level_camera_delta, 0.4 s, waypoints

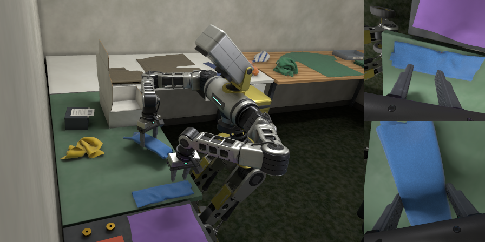R -63 811 1189, 4 100 -3, -60 0 -80, 72. L 77 781 916, -7 98 16, -93 0 -38, 39. Base. Camera 895, 6 50 86, 99 -11 0

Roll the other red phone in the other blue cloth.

R488500526501467500494 B500500500
